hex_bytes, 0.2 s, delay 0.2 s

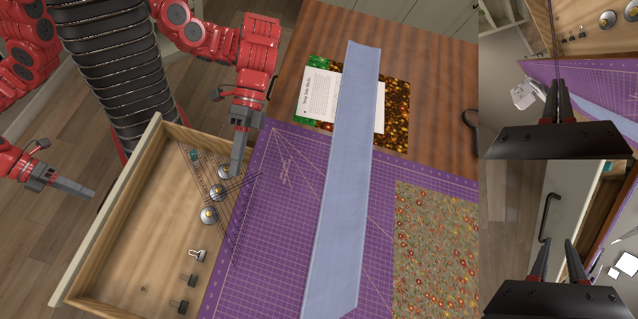R -363 725 219, 75 63 -22, 64 -77 -1, 27. L 28 534 224, -15 58 -80, 46 76 46, 2. Camera 848, 6 90 42, 100 -7 0

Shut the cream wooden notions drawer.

8357AB8258087F0880AA45DE92B7657ED6C76E4FFC
